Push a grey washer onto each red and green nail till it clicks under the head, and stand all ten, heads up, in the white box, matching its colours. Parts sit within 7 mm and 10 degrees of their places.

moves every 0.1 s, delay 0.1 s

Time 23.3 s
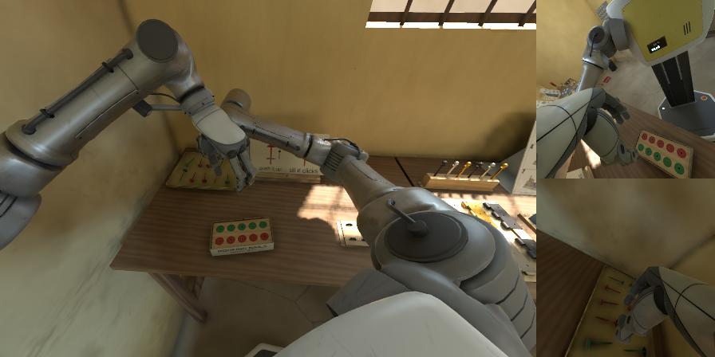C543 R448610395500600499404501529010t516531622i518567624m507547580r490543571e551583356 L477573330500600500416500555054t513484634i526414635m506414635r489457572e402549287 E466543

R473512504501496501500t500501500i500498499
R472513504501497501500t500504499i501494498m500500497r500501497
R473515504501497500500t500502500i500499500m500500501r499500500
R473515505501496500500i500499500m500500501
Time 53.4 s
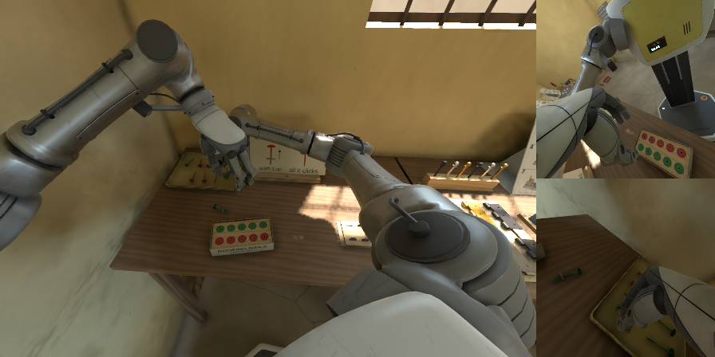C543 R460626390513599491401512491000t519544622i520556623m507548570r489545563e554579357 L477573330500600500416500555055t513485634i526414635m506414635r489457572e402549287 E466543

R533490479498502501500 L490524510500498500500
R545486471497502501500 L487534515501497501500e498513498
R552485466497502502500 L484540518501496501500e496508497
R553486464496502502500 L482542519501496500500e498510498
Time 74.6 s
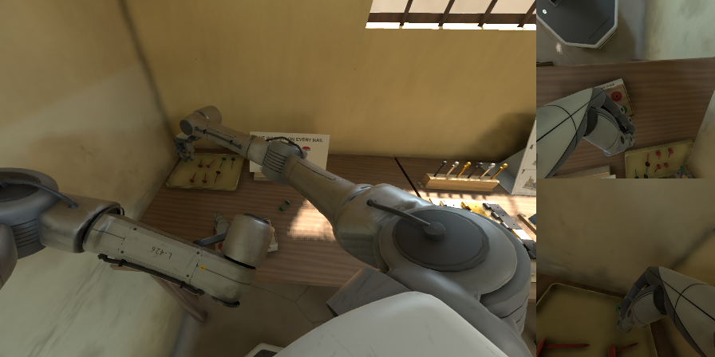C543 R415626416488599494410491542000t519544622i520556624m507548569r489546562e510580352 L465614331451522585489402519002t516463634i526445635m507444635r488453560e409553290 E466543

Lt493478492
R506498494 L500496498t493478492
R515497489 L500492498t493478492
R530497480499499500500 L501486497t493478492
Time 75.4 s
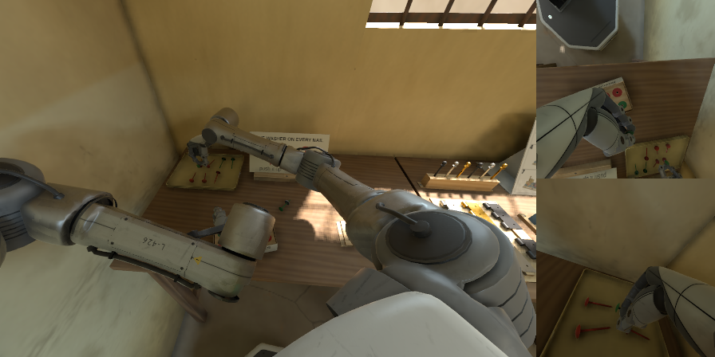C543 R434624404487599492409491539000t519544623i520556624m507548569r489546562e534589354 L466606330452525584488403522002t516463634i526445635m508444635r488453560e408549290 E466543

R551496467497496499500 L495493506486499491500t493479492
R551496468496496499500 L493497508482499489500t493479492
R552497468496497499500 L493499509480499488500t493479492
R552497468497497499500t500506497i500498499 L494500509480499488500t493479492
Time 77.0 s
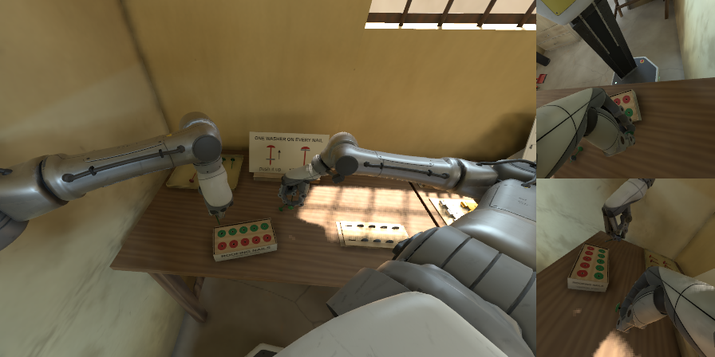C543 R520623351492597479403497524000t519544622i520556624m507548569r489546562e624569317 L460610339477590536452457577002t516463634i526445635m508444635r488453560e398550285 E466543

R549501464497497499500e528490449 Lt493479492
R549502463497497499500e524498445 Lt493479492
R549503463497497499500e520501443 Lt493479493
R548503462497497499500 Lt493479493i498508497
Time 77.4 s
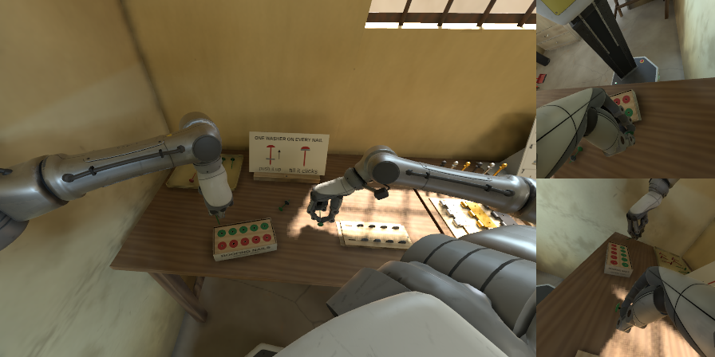C543 R541624335493597476402498520000t519544622i520556624m507548569r489546562e636565294 L460610339477590536452457577002t516463634i526445635m508444635r488453560e398550285 E466543

R547503461497497499500 Lt493479492
R546503461497497499500e506512438 Lt493479492
R545503462497497499500e498528436 Lt493480492i497509496
R536505469498497499500e492533448 Lt493480492
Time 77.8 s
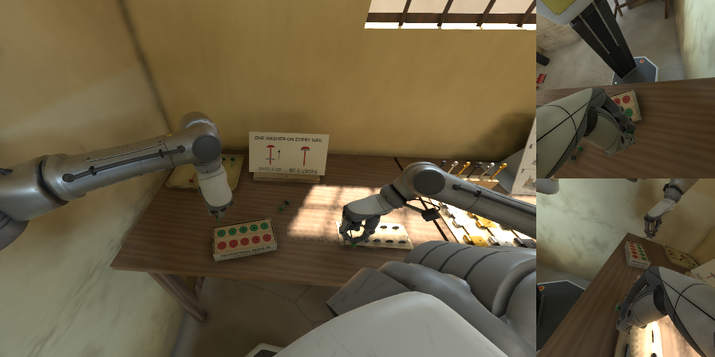C543 R558625321494596473401499517000t519544622i520556624m507548569r489546562e641567267 L460610339477590536452457577002t516462634i527444636m508444635r488453560e398550286 E466543

R524508478498498499500e490528466 Lt493480492m498509495
R512509488e492518486 Lt493480492
R504509496499499499500e496510497 Lt493480492
R501505499 Lt493480492m499509495
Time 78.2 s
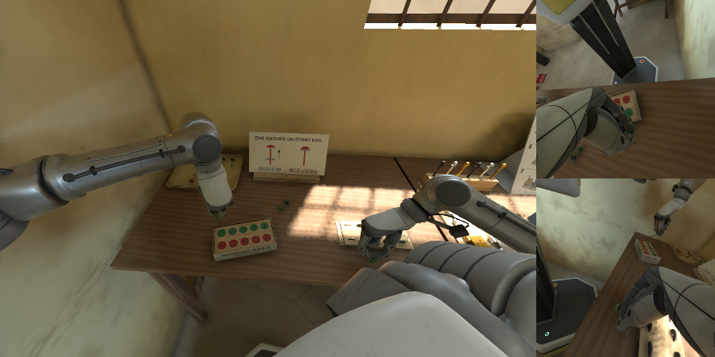C543 R569629312496596471401500514000t519544622i520556624m507548569r489546562e638578250 L460610339477590536452457577002t516462634i526445635m507444635r488453560e398550286 E466543

Lt493480492
Lt493480492
Lt493480493
Lt493480493
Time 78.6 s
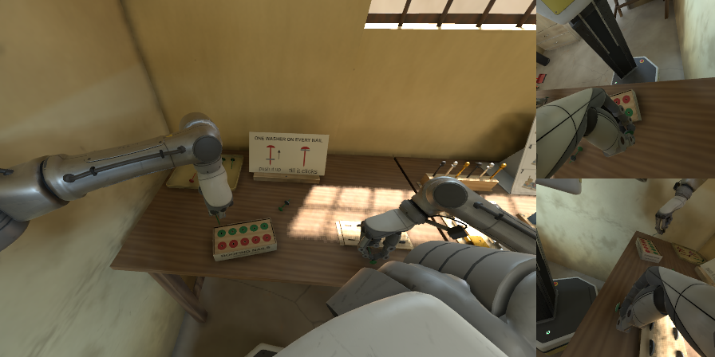C543 R570630312496595471401500513000t519544622i520556624m507548569r489546562e638580250 L460610339477590536452457577002t516462634i526445635m507444635r488453560e398550286 E466543

Lt493480493
R499500500 Lt493480493
Lt493480493
R499500500 Lt493480493
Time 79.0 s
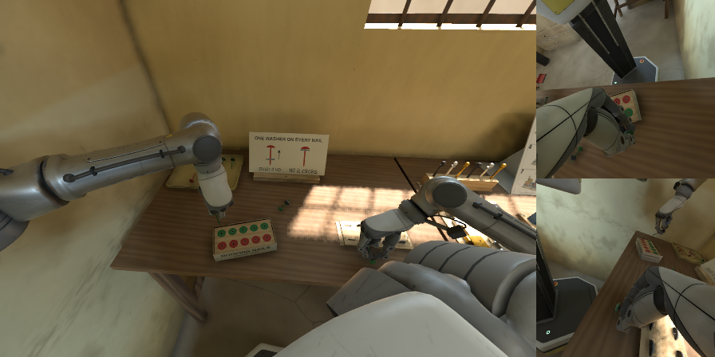C543 R570630312496595471401500513000t519544622i520556624m507548569r489546562e638580250 L460610339477590536452457577002t516462634i526445635m507444635r488453560e398550286 E466543

Lt493480493
R500499499 Lt493480493
Lt493480492
R500500499 L500498498501500500500t493479492
R500502500 L501497497505501502500t493480492
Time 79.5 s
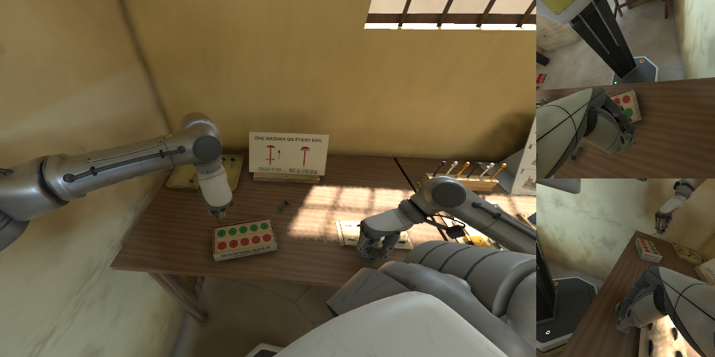C543 R569630312496595471401500513000t519544622i520556624m507548569r489546562e638580250 L460610339477590536452457577002t516462634i526445635m507444635r488453560e398550286 E466543

R501504501 L502496494509501505500t493480493
R501503502 L504494491514502508500t493480493
R500501504 L505494490518502510500t493480493
R500500506 L505496489520503510500t493480493
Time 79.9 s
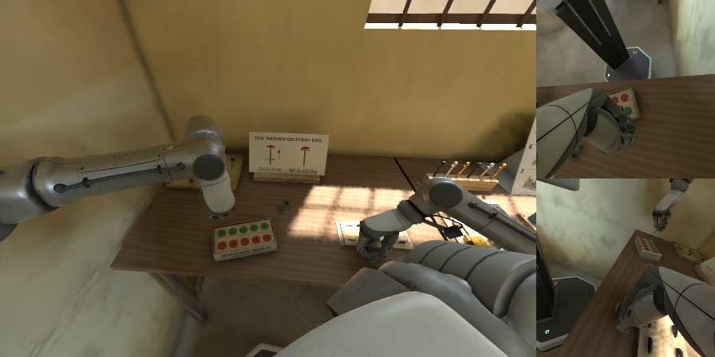C543 R570632314496595470401500513000t519544622i520556624m507548569r489546562e637580251 L461608338471581551459441570002t516462634i526445635m507444635r488453560e396548285 E466543

R500499506 L505499489520503510500t493480492
R500499504t500506497 L505502489519503510500t493480492
R500499502t500506497 L505505488519502510500t493480492
Rt500506497 L505507487519502510500t493480493
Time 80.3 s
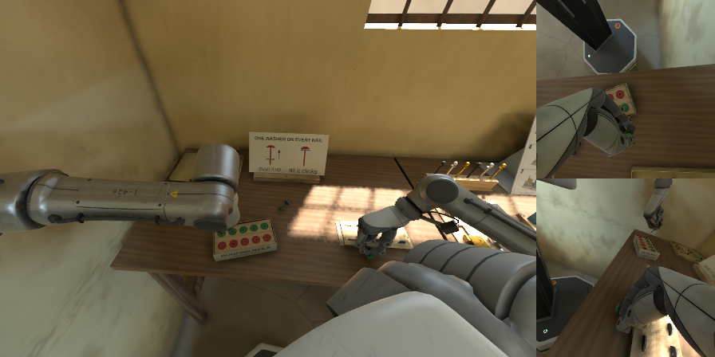C543 R570632316496595470401500513000t519544622i519556624m507548569r489546562e638581254 L463607335462558572472419551002t516462634i526445635m507444635r488453560e396546285 E466543

Rt500506497i501496498 L505509487519503510500t493480493
Rt500505498 L505510488519503510500t493480493
Rt500505498 L504510490517502509500t493480493
Rt500504498 L503508492511501506500t493480493
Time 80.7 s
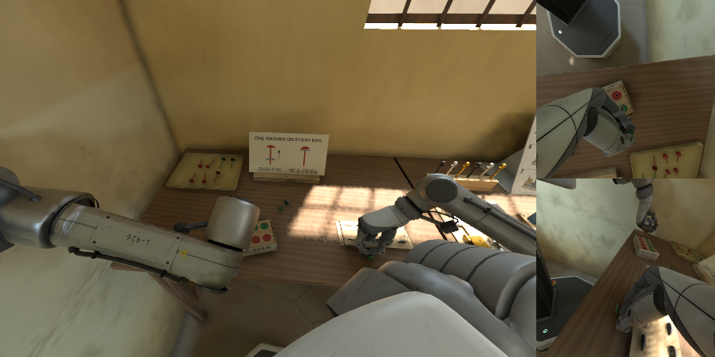C543 R570632316496595471401500513000t519545622i520557625m507548569r489546562e638581254 L465610331459530586486405527002t516462634i526445635m507444635r488453560e401549288 E466543

Rt500504499i501494497 L501506495506501503500t493480493
Rt500504499 L500505498t493480493
Rt500504499 L500505499t493480493
L500504499t493480492
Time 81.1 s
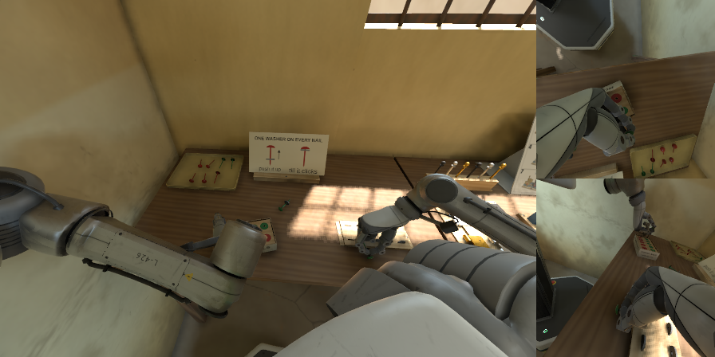C543 R570632316496595471401500513000t519545622i520557625m507548569r489546562e637581254 L465613330459521589491402519002t516462634i526445635m507444635r488453560e405552289 E466543

L500503499t493480492
L500502499t493480492
Lt493480493
Lt493480493
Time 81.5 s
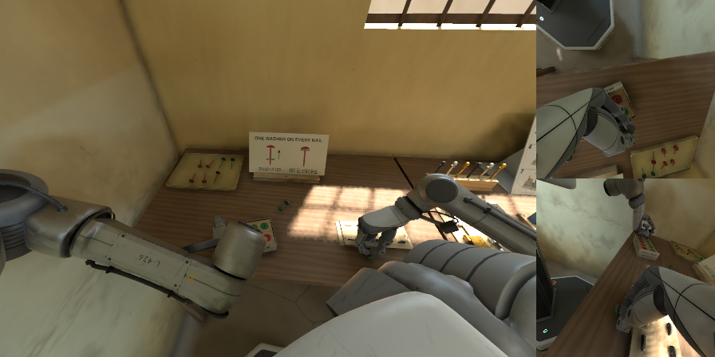C543 R570632316496595471401500513000t519545622i520557625m507548569r489546562e637581254 L465615330459521588491402519002t516462634i526445635m507444635r488453560e405553290 E466543

Lt493480493
Lt493480493
Lt493480493
R500499498 L499500498t493480493
R500500496 L499501498t493480493
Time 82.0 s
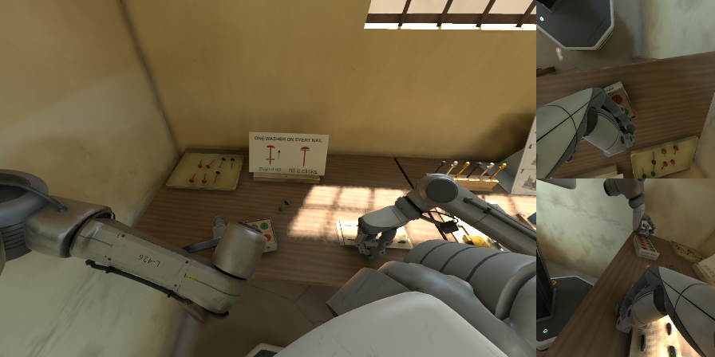C543 R570632316496595471401500513000t519545622i520557625m507548569r489546562e637581254 L465615330459521589491402519002t516462634i526445635m507444635r488453560e405553289 E466543

R500500494 L500502498t493480493
R501500492 L500503498t493480492
R501498493 L500502498t493480492
R500494496 Lt493480493
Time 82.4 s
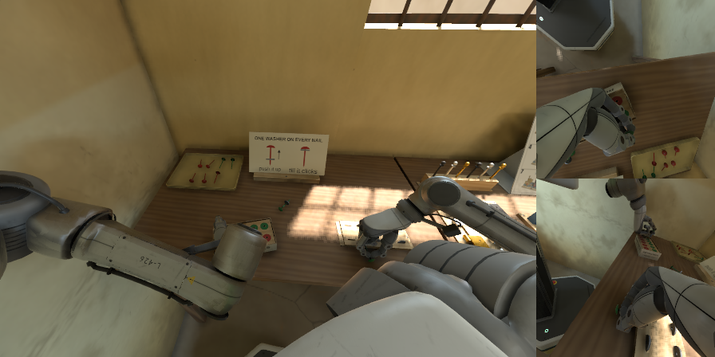C543 R570632314496596471401500513000t519545622i520557625m507548569r489546562e637581252 L465616329459521588490402519002t516462634i526445635m507444635r488453560e405554289 E466543

R501489501499502500500 Lt493480493
R505484508499505501500 Lt493480493
R511483518498510501500 Lt493480493
R519486532496518501500e500504509 Lt493480493
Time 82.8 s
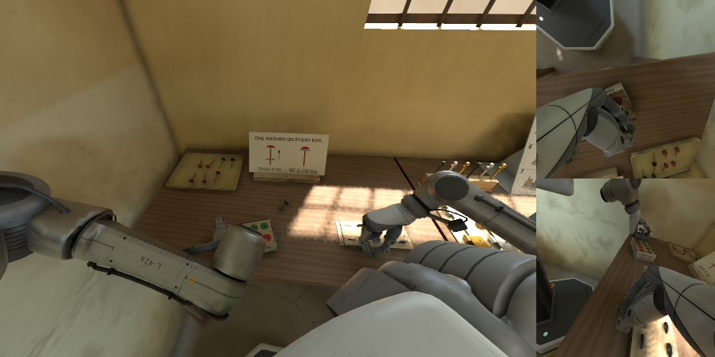C543 R572627316494595470402500519000t519545622i520557625m507548569r489546562e638579252 L465616329459521589490402519002t516462634i526445635m507444635r488453560e405554289 E466543

R525491542494524502500e495519511 Lt493480493
R528496546494527502500e494519513 Lt493480493
R528499547494528502500e497509515 Lt493480492
R528502547494528502500 Lt493480492
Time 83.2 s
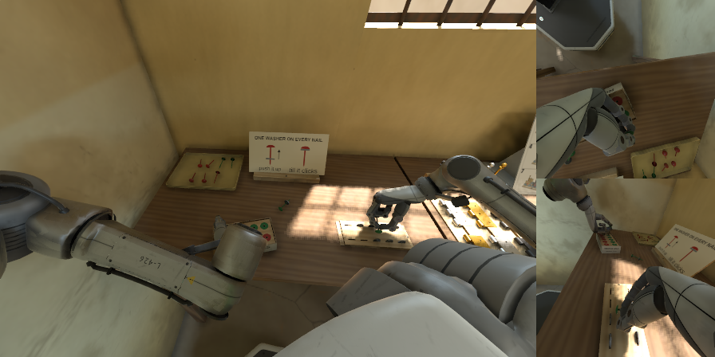C543 R582624334480592466414500551000t519545622i520557625m507548569r489546562e637583256 L465616329459521589491402519002t516462634i526445635m507444635r488453560e405554289 E466543

R527505547494527502500 Lt493480493
R527509546495527501500 Lt493480493
R524513540496524501500 Lt493480493
R517515528497518500500 Lt493480493
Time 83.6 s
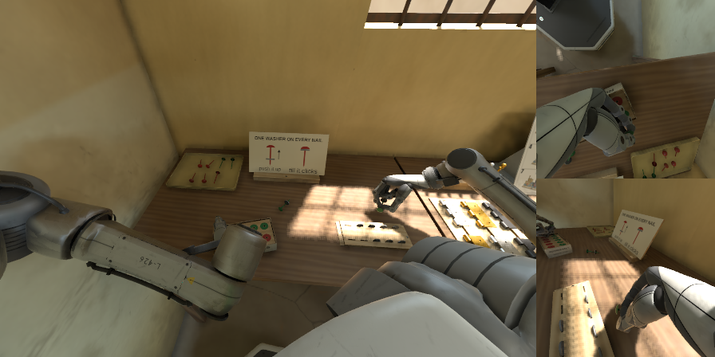C543 R593627354464588468440504580000t519545622i520557625m507548569r489546562e636585264 L465616329459521589490402519002t516462634i526445635m507444635r488453560e405554289 E466543

R510515517498511500500 Lt493480493
R504512507 Lt493480493
R501508501 Lt493480493
Lt493480493
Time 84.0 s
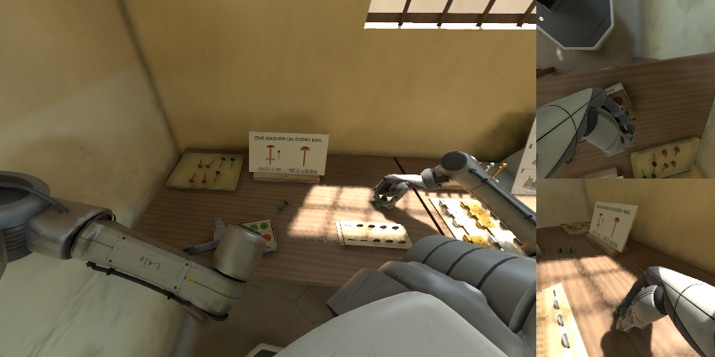C543 R596633361459586470451506587000t519545622i520557625m507548569r489546562e635588267 L465616329459521589490402519002t516462634i526445635m507444635r488453560e405554289 E466543

R500500498501501499500 Lt493480492
Lt493480492
Lt493480493
Rt500503499i500497498m500500502r500499503 Lt495488496i498505498m500505497
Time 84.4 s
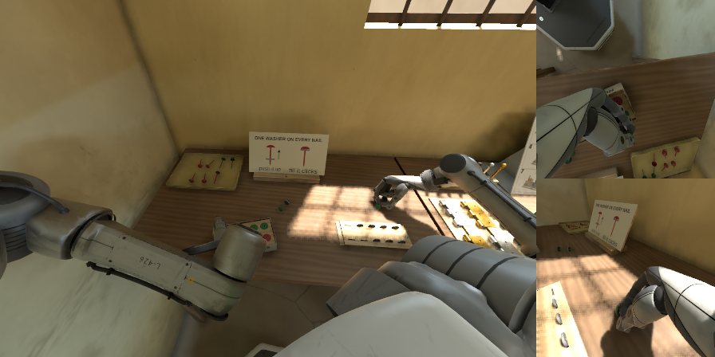C543 R596633361459587472452506587000t519545622i520557625m507548569r489546562e635588267 L465616329459521589490402519002t516462634i526445635m507444635r488453560e405554289 E466543

Rt499500500i500499499m500497505r500499506 L500499499498500500500t499498500i500501500m500501500
Rt500497500i500503499m500499508 L499498499496500498500t500501500i500499500m500499500
Rt499493500i500506499m500501505r500499506 L499496500493500496500
R499497499501498499500t499491500i499508500m500501505 L498495500490500495500t500500499i500499499m500499499
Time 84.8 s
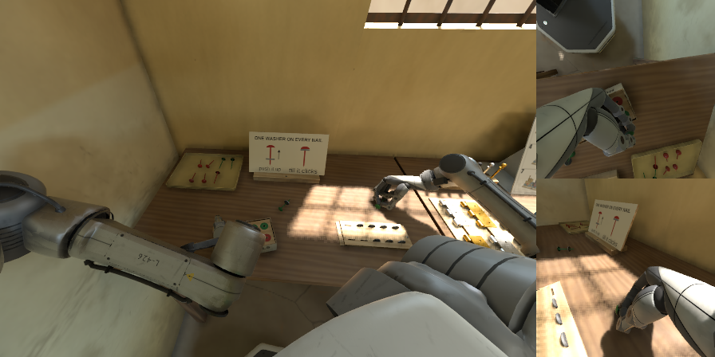C543 R596633361459587472452506587000t518543622i520559624m507546575r489545568e635588267 L465616329459526588489403523005t516464634i526443636m507443635r488453560e404553289 E466543

R498491499504495497500t499494500i499506500 L497495500488500495500t500501500i500499500
R498486499508491493500m499499504 L498497500487500494500t499504500i500496500m500496500
R498486498513486488500t500499500r500500501 L498499501486500494500t499507500i501489500m500491501r500502504
R497489497515484486500 L498500502486500493500t499505500i499490500r500501505
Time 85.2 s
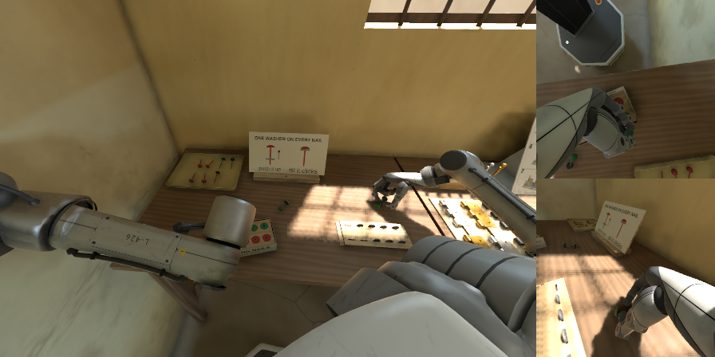C543 R596630361469592475444503583004t517536622i519566624m507547579r490544571e635587267 L464615330462544581481410540010t516466634i526441636m507440635r488453560e400550287 E466543

R497494497513487488500 L498501502487499494500t500501500i499493500m500494500r500501506
R498497498508492493500 L500501499491500495500t500498500i499498500r501501506
R499499499503496497500 L502501494495500498500t500497500m500499500r501501505
L504500490t500497500r501502504
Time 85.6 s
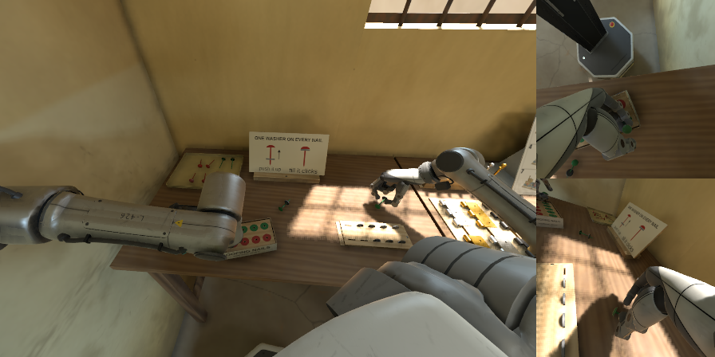C543 R596628361486598487431500573004t517536622i519566624m506547580r490544571e636585265 L464617330466560573474420554020t515469634i525432635m507433635r489455568e397549285 E466543

R500499499 L505497488500500500500
L505492487r500501502
L504484488
L504479490
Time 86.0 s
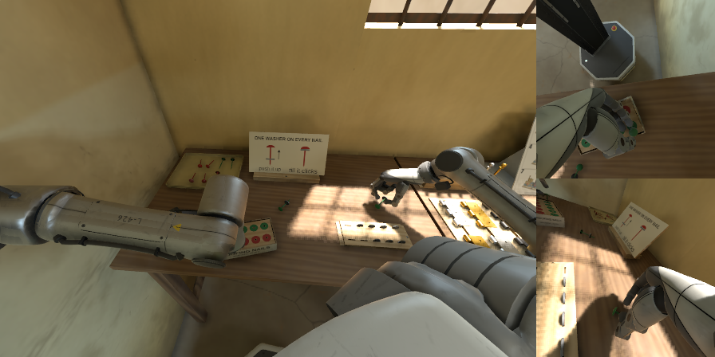C543 R596628361486598486431500572004t517536622i519566624m506547580r490544571e636585266 L466615325466560572475420555018t516466634i526432635m507432635r490457571e398549286 E466543

L503480493
L501485495
hold
hold
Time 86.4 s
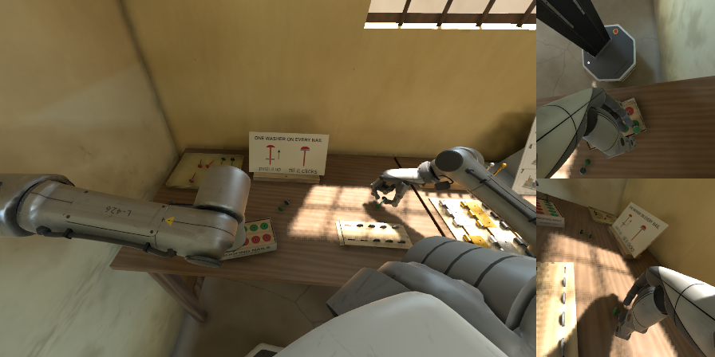C543 R596628361486598486431500572004t517536622i519566624m506547580r490544571e636585266 L467607323466560572475420554018t516466634i526432635m507432635r489457572e398544286 E466543

hold
hold
R500502498501501500500 L504499502500496498500t499503500i500497500m500497500
R500506498501503500500 L509499506500490495500t499507500i500494500m500493500
R500510499500503500500 L515498511499484490500t498510500i500491500m500490500
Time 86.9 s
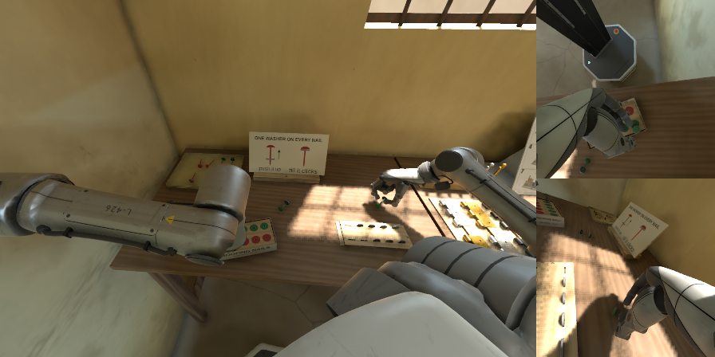C543 R596629361486598487431500573004t517536622i519566624m506547580r490544571e636585265 L468608323465561571473420554019t516467634i526432635m507432635r489457572e398544286 E466543

R500511499500502500500 L520498515499478487500t498511500i500489500m500489500
R500509499 L521498518499475485500t498511500i500489500m500489500
R499506499 L522498518499474485500t498510500i500490500m500490500
L522498518499474484500
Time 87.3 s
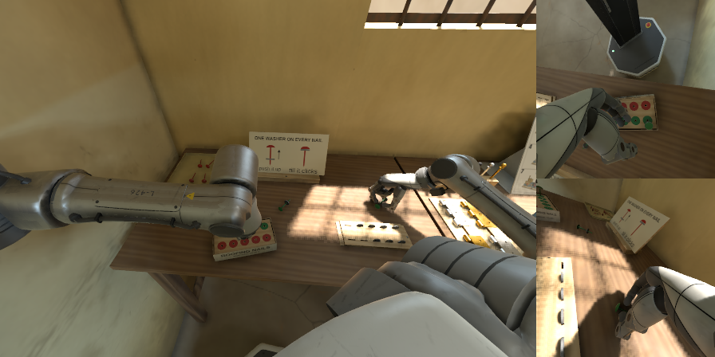C543 R596633361486598487433500575004t517536622i519566624m506547580r490544571e635587264 L475608329456569558445429543043t514479634i526419635m507419635r489457572e403549289 E466543

L522498518499474484500
L522499518499475484500
L521501518499475485500
L521505518499474485500
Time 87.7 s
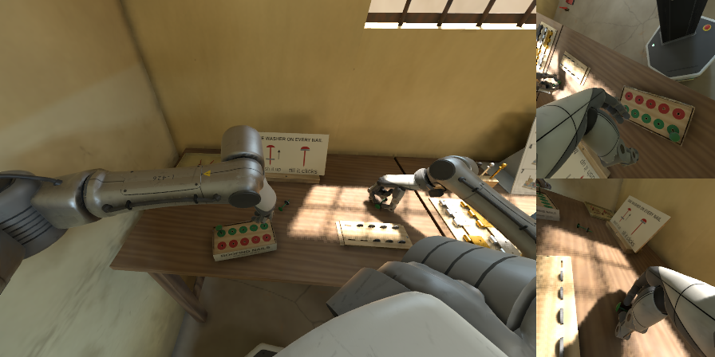C543 R596634361486598488434500575004t517536622i519566624m506547580r490544571e635588264 L485608337454580538418445518056t513485634i526413635m507413635r489457572e408555290 E466543

L520506519500474485500
L520509518500474484500
L520511518500474484500
L520514518499474485500
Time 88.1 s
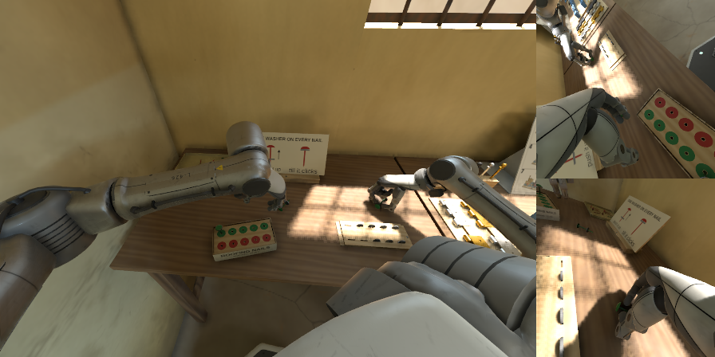C543 R596634361486598488434500575004t517536622i519566624m506547580r490544571e635588264 L494611344462590520408464484056t513486634i526413635m507413635r489457572e414564291 E466543

L520516518499475485500
L520518517500474485500
L519519517500474485500e510517497
L518517516500474485500e506502501
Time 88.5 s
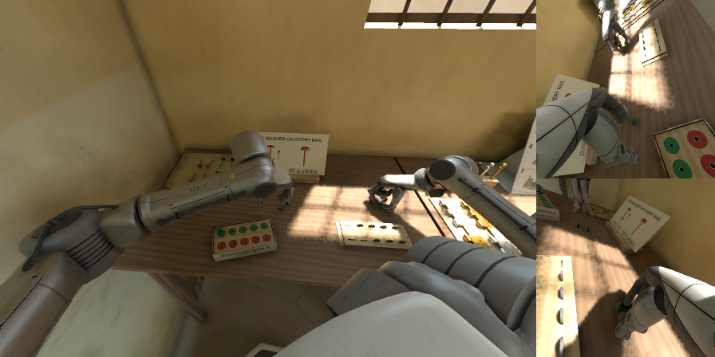C543 R596634361486598488434500575004t517536622i519566624m506547580r490544571e635588264 L503618352478597505415483450056t513486634i526413635m507413635r489457572e420576290 E466543

L518514516500476485500e505493504
L514509512501481488500e505493504
L509505507501487492500e504494503
L504502502501494496500e503497502
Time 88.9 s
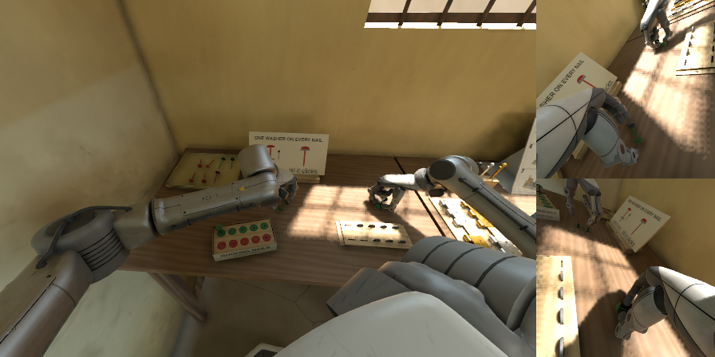C543 R596634361486598488434500575004t517536622i519566624m506547580r490544571e635588264 L511625359497600499435497424056t513486634i526413635m507413635r489457572e422575291 E466543

hold
hold
hold
Rt500503500i500497500 L499503499e501498501
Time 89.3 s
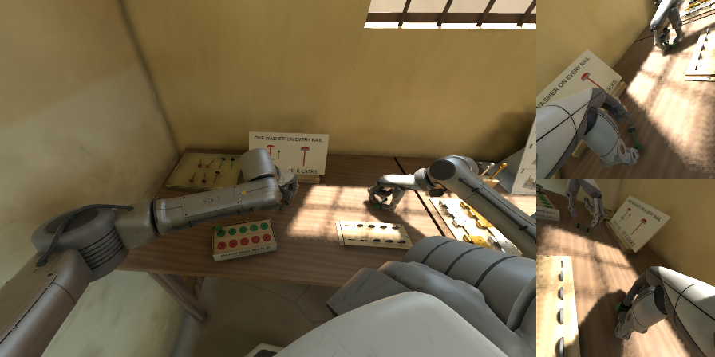C543 R596634361486598488434500575004t517536622i519566624m506547580r490544571e635588264 L512625360500600500439500421056t513486634i526413635m507413635r489457572e422574291 E466543

Rt501505500i500495500 L499507498e501495502
L498511498501501500500e500494502
Rt501505500i501495500 L498512498e501498501
Rt501505500i501495500 L499510499e502498501
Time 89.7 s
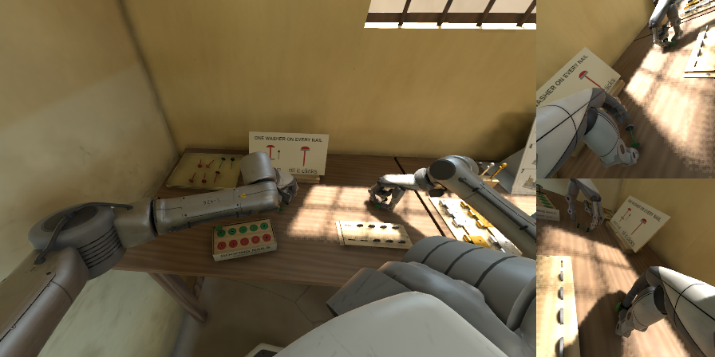C543 R596634361486598488433500575000t518539622i519563624m506546580r490544571e635588264 L512629359500600500439500421056t513486634i526413635m507413635r489457572e421573291 E466543

Ri501495500m500501500 L500506499e503496502
Rt500502500
Rt500502499i500497498m500500499r500500499
Rt500504498i500496497m500500496r500500497
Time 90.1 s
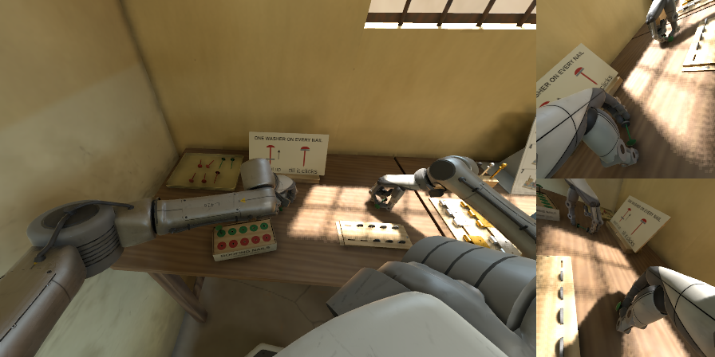C543 R596634361486598488434500575000t518543622i520559624m506547580r490544571e635588264 L512632359500600500438500421056t513486634i526413635m507413635r489457572e421572292 E466543

Rt500505498
Rt500505498i500496498r500500497
Rm500500497r500500497
Rt500504499i500497500m500500497r500500497
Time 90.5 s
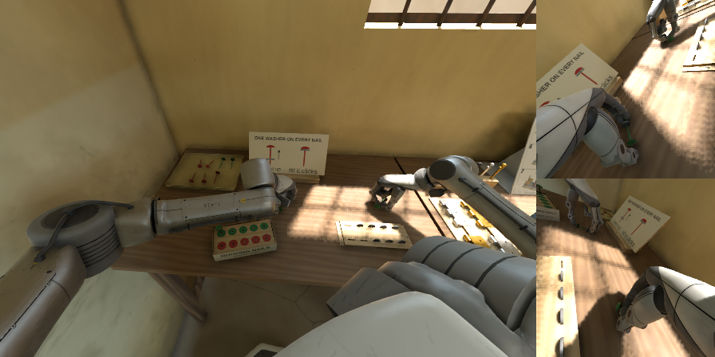C543 R596634361486598488434500575000t519544622i520556622m507547576r490544568e635588264 L512632360500600500438500421056t513486634i526413635m507413635r489457572e421572292 E466543

R500499499t500504499m500500497r500500497
R500498498502500498500t500504499m500500497r500500497
R499496498504500496500
R499494497506500493500m500500497r500501498
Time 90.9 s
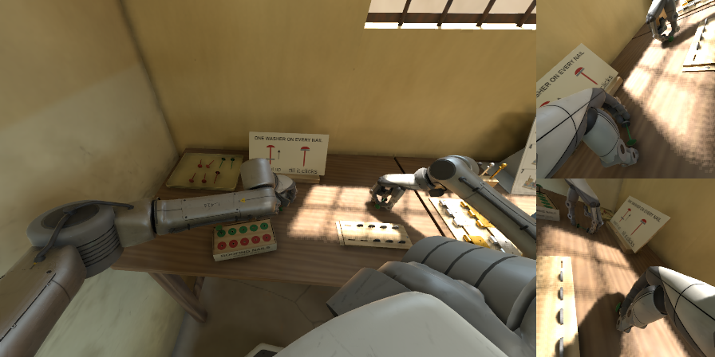C543 R596634361487598488434500575000t519544622i520556623m507547573r490544565e635587264 L512632360500600500438500421056t513486634i526413635m507413635r489457572e422572292 E466543

R498492497509500490500
R497490497512500487500t500505498m500501498 L499499498
R497489496513500486500t500505498r499501499
R497487496513500485500
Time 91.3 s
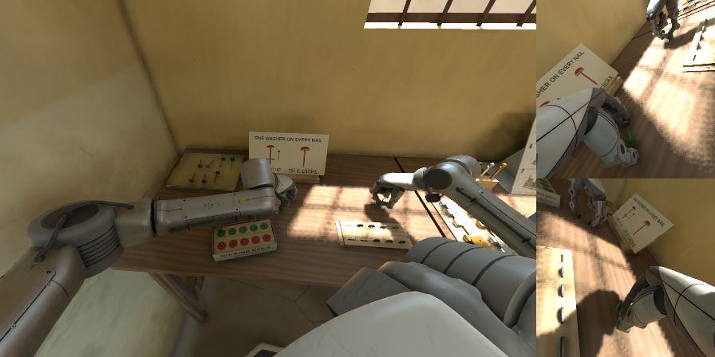C543 R596631361501600501434500575000t519544622i520556623m507547570r490545563e635587259 L512632359500600500438500421056t513486634i526413635m507413635r489457572e421572292 E466543

R497485497513500485500 L500499499
R497485497514500485500
R497487497513500486500
R498491497512500487500
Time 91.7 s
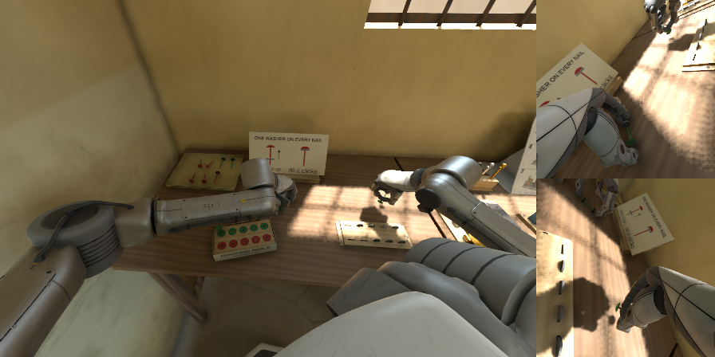C543 R596625361522595520434500575000t519544622i520556623m507548569r489546562e634590253 L512632359500600500438500421056t513486634i526413635m507413635r489457572e421572292 E466543

R498495497510500489500
R498497498507500492500
R499498498504500495500
hold
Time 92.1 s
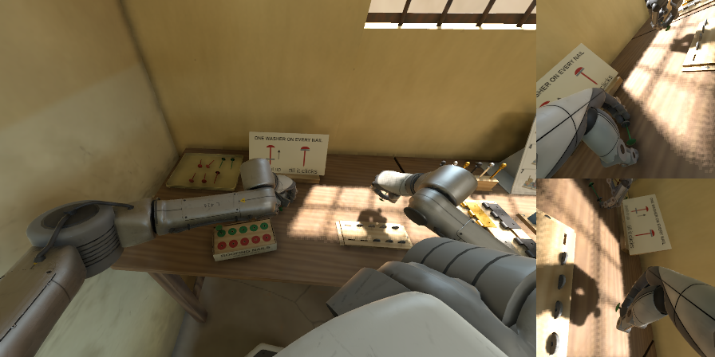C543 R596622361536588532434499575000t519544622i520556623m507548569r489546562e630596249 L512632360500600500438500421056t513486634i526413635m507413635r489457572e422572292 E466543

hold
R500499499
hold
Lt501496500i500502500m500502500
L500499499500499501500t501493500i500505500m500505500e503496502
Le503491503
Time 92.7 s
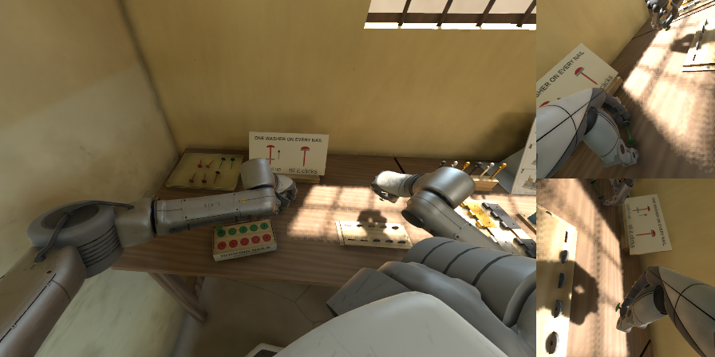C543 R596622361538586534434500575000t519544622i520556623m507548569r489546562e630596249 L512632359500600500438500421056t513485634i526414635m507413635r489457572e422572292 E466543

L501499499500499500500t501495500i500505500m500505500
L500499499t501496500i500505500m500505500
Lt501496500i500505500m500505500
Rt500505497i500499499 Lt501496500i500505500m500505500
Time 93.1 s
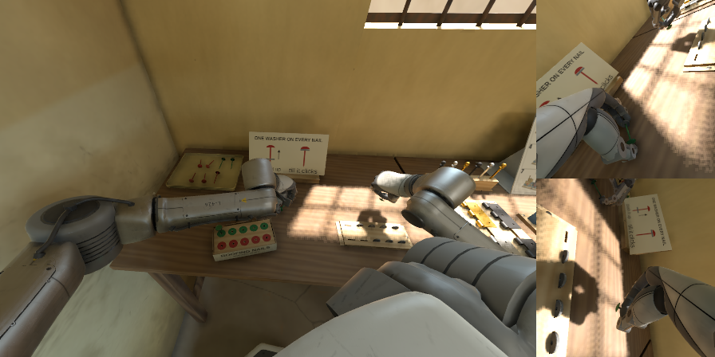C543 R596622361538586534434500575000t519544622i520556623m507548569r489546562e630596249 L512632360500600500440500420042t514478634i526420635m507419635r489457572e422570292 E466543

Lt501496500i500505500m500505500
Lt501496500i500505500m500505500
Lt501496500i500505500m500505500
Lt501496500i500505500m500505500
